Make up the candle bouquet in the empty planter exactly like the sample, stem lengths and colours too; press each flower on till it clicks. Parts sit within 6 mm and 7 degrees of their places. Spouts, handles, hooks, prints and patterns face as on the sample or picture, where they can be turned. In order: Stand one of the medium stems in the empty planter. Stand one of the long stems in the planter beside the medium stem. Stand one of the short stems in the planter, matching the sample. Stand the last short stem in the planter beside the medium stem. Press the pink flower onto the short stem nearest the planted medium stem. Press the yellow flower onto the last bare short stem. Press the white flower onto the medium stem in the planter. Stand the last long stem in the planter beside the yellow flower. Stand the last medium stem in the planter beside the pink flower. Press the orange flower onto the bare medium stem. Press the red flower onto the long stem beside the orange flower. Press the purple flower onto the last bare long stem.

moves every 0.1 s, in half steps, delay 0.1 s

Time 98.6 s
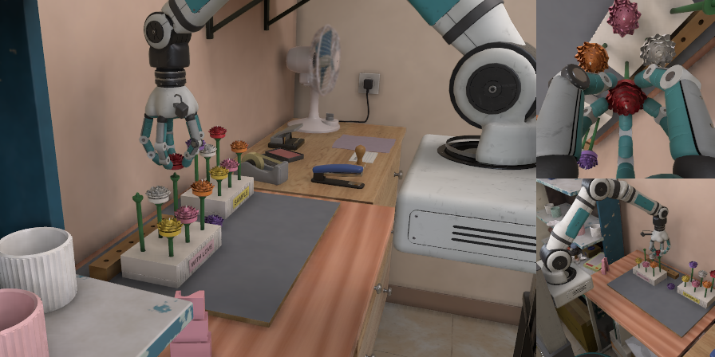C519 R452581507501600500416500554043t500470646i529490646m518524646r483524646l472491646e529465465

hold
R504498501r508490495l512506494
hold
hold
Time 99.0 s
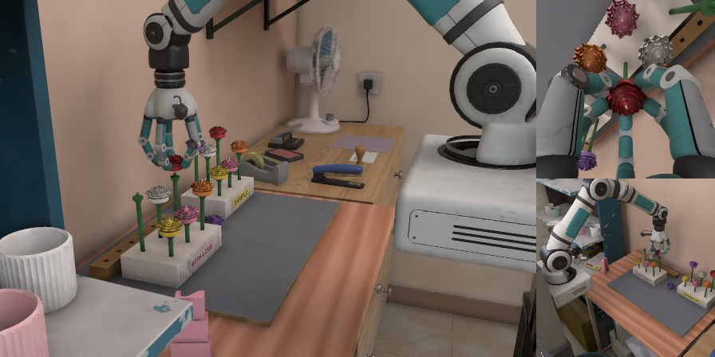C519 R453581507500600500416500554043t500471646i529490646m518524646r483524646l472491646e529466465

R504500501
R505500503
hold
hold
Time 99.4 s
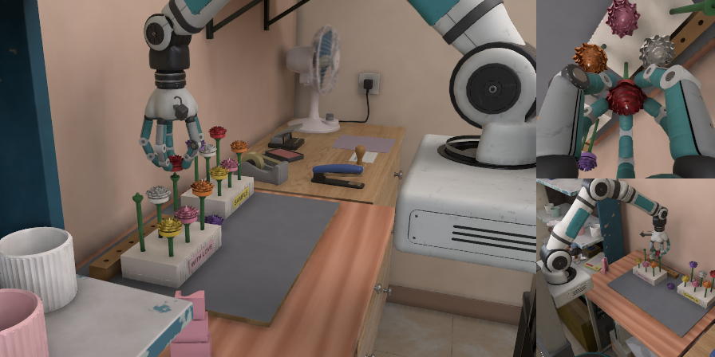C519 R453581507500600500416500554043t500471646i529490646m518524646r483524646l472491646e529466465

hold
R502502500
R502506502
R502510502i487505494m492489494r507489495l512505495
R502510502
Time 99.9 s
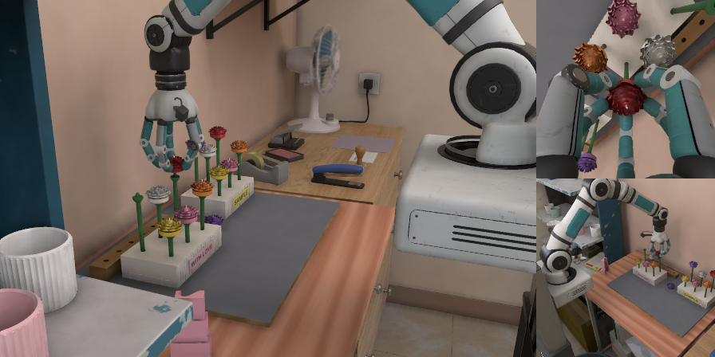C519 R453582507500600500416500554043t500471646i529490646m518524646r483524646l472491646e529466466

R500512502
R499512506
R498512508
R501510506
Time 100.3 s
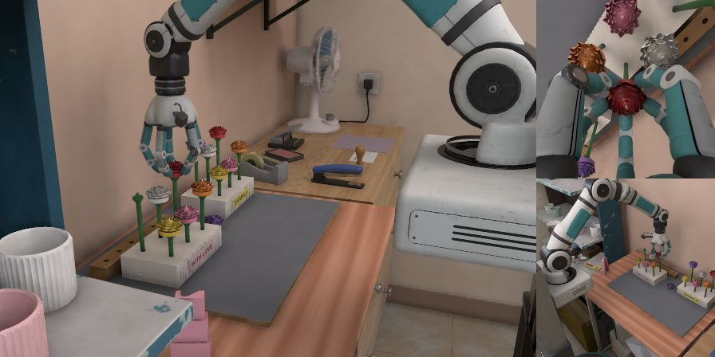C519 R452585508500600500416500554043t500471646i529490646m518524646r483524646l472491646e527468467

R503512503
R504512501
hold
R502508498
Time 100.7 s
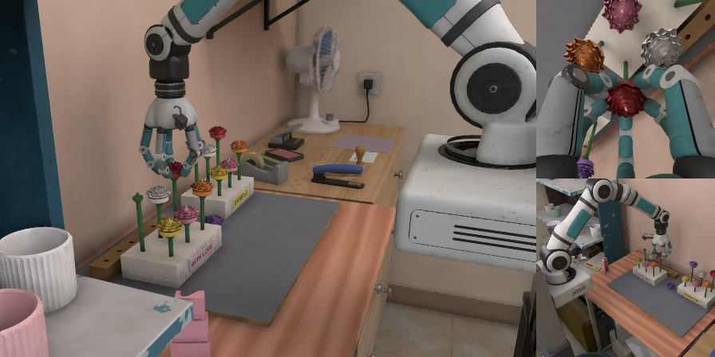C519 R452586509500600500416500554042t500471646i528490645m517523645r483524646l472491646e527469467

hold
hold
R504500501502502500500
R503496505503502503500t500506498i492504497m495492497r505492497l509504497
Rt500502499i497501499m498497499r502497499l503501499
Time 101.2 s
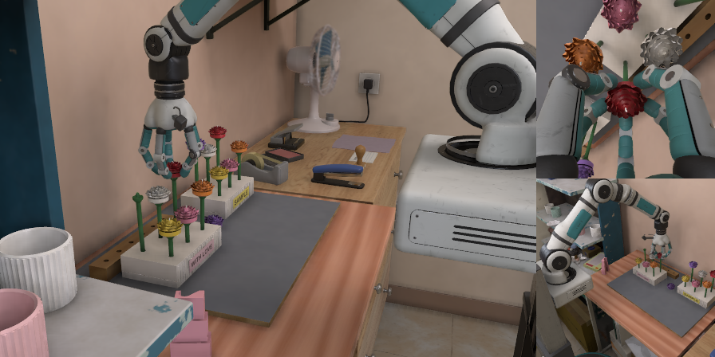C519 R452586509500600501416499555042t500471646i528490645m517523645r483524646l473491646e527469467

Rt500499500i501500500m500500499r500500499l500500499
Rm500500499r500500499l499500500
Rt500499500i501500500
Rt500499500m501500500r500501500l499500500
Rt500497500i503499500m502502500r498502500l497499500
Rt500495500i505499500m504505501r496505500l494498500
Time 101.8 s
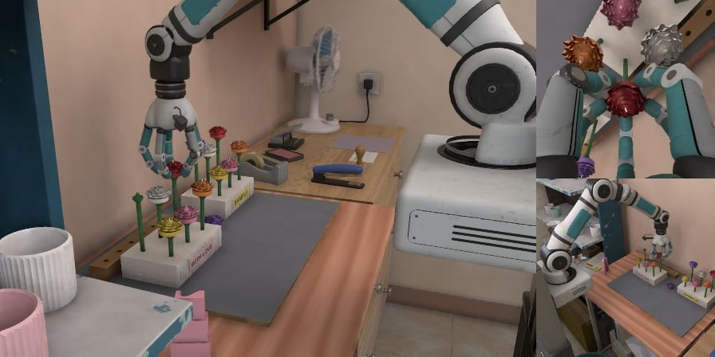C519 R452586510499600502417498555046t500469646i530489645m518525645r482525646l470490646e527468467

R502494500t500495500i506499501
R502480500500498500500i504500501
R505462505t500498501i501500501
R521450523500498500500
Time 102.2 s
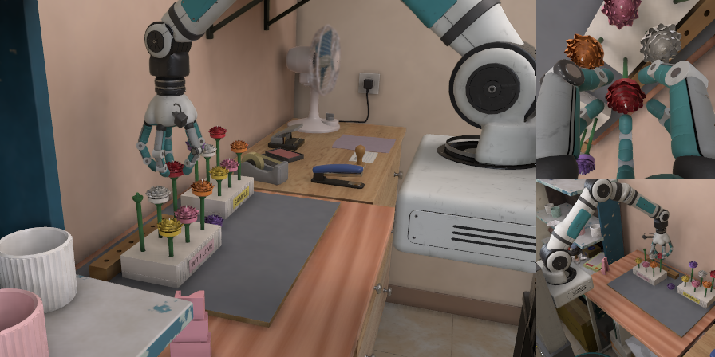C519 R451584510499600502416498554057t500464646i535489646m521529646r479530646l465488647e528468467

R539450544t500497500i502499500m502502500r498502500l498499500
R553468564498496500500
R561494574t500498500m501502500
R559522573500496498500l499500500
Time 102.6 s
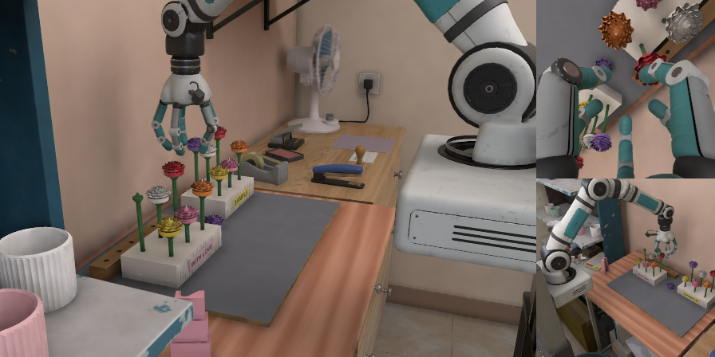C519 R460576520499600501415499552062t500461646i537488646m523531646r477531646l463488647e533464468

R551544563500496498500
R534570539
R517590516500498500500
R505598503500496500500
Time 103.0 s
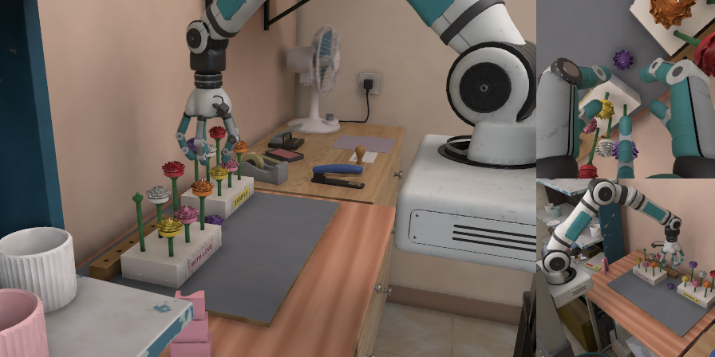C519 R468588531500600501414500551063t500460647i537488646m523532646r477532646l463488647e534467476

R502598498500496500500
R502594498
R502584498500498500500
R502564498
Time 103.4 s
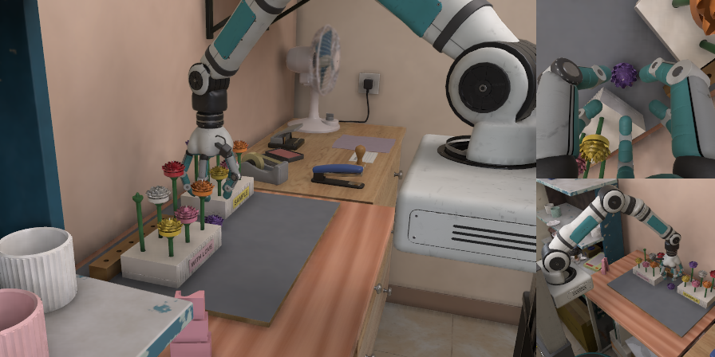C519 R469611532500600500413500549063t500460647i537488646m523532646r477532646l463488647e527480483

R502544498500498500500
R502522498
hold
hold
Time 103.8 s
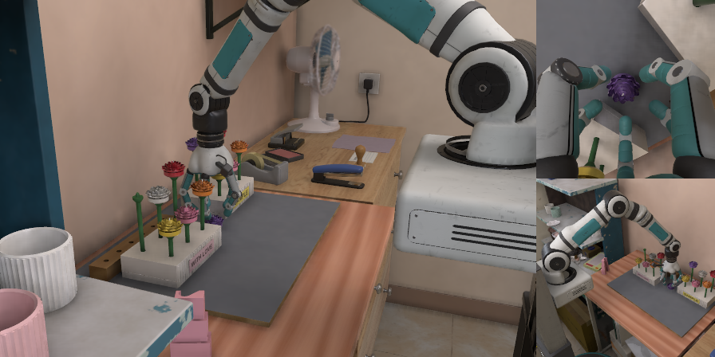C519 R469617532501600500412501548063t500460647i537488646m523532646r477532646l463488647e525484485

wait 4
R500496498
hold
hold
hold
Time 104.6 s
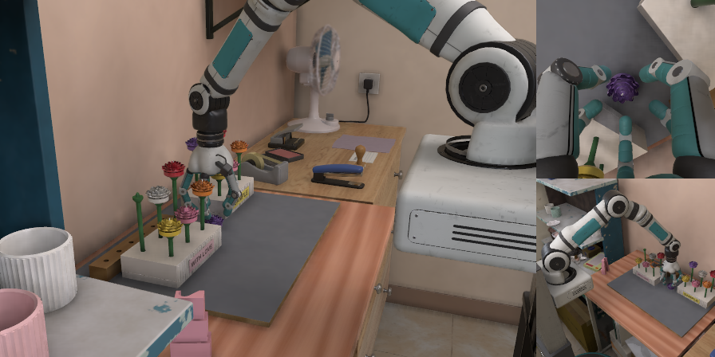C519 R469617531501600500412500548063t500460647i537488646m523532646r477532646l463488647e525483484

R502516502
R502532502500498502500t500502500i499501500m499499500l502501500
R502540500t500505500i496502500m498497500r502497500l505502500
R502534500t500505500
R502520500t500505500i496501500m498497500r502497500l505502500
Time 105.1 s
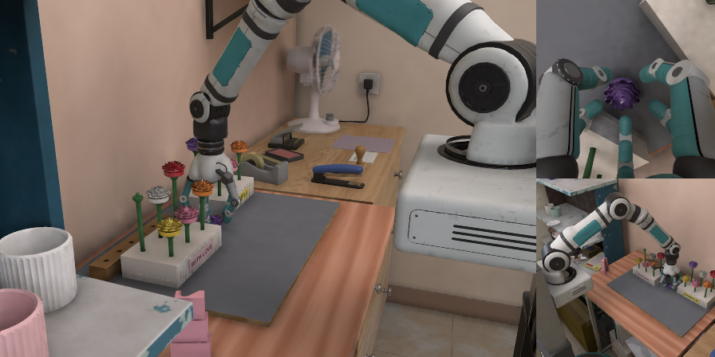C519 R468622532500600500412500547061t500463647i536488646m522531646r477531646l465488647e524487486

R502506502t500505500i496501500m498497500r502497500l499500500
R502498502t500505500i496501500m498497500r502497500
R503498503t500505500i496501500m498497500r502497500l498499500
R503498503t500505500i496501500m498497500r502497500
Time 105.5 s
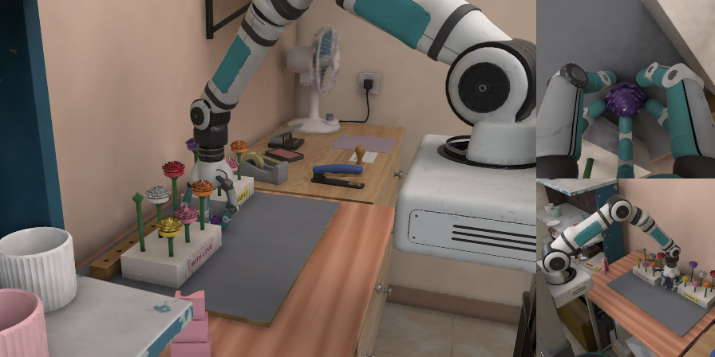C519 R468625532500600500412500547050t500469647i531490646m520527646r480528646l467489647e523489487

Rt500503500i496501500m497497500r502497500
Rt500500499i496501500m500501500r500501500
R502494500t500499499i496502500
R502476500500502500500t500505499i497501499m497496499r503496499l504501499
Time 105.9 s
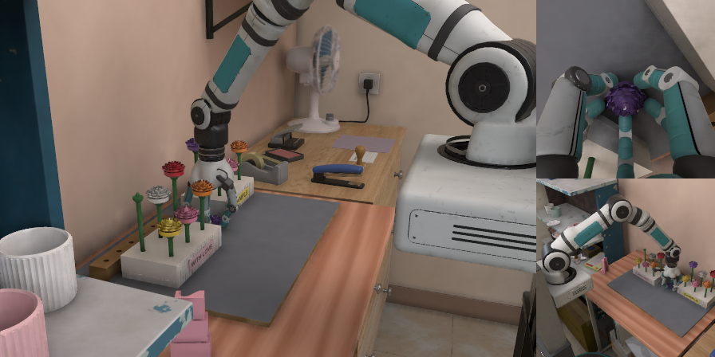C519 R469625533500600500412500547047t500471647i527491647m519526647r480527647l466489647e523489487

R502454498t500509497i492503496m494491496r507491496l510503496
R502426498500502500500t500512496i488504494m491487494r510487494l514505495
R502404498500504500500i488504494r510487494
R502392500500504500500l510504496
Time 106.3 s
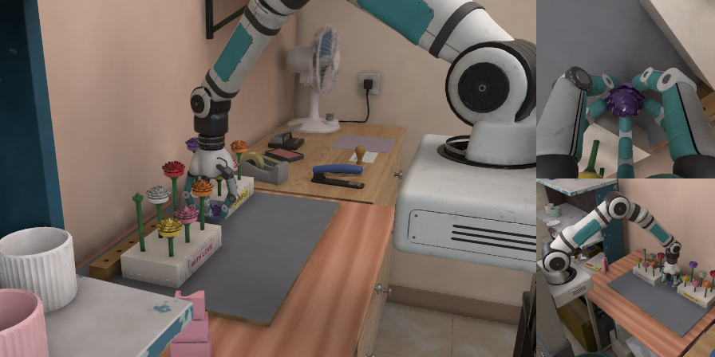C519 R469616533500600500412500548044t500473646i525492646m518525646r481527646l470490645e525483485

R500390500500504500500i489504495
R502390500498506500500
R501390496
R495394487500504500500
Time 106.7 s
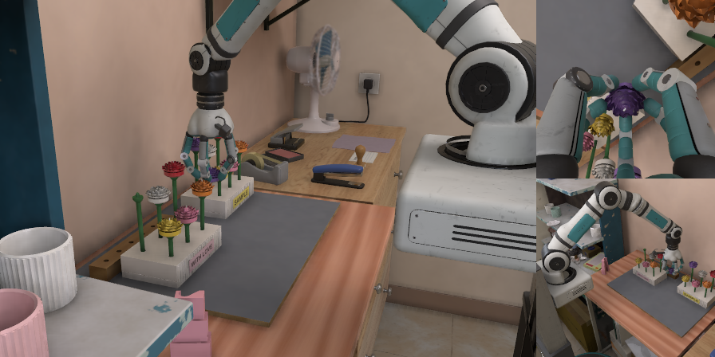C519 R469593533499600500414500551044t500474646i525492646m518524646r481527646l470490645e532471479

R486404470500506500500
R473438440500506498500
R458472416500506498500
R451494402500504500500
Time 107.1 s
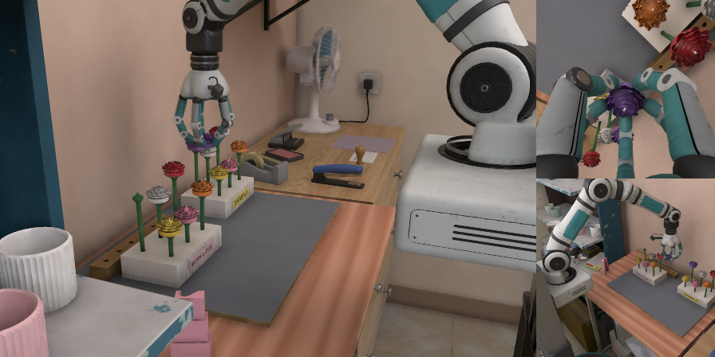C519 R465574526500600500416500555044t500474646i525492646m518524646r481527646l470490645e537463472

R451498402500504502500
R453500401498504500500
R453502403498504500500
R453502403500504500500
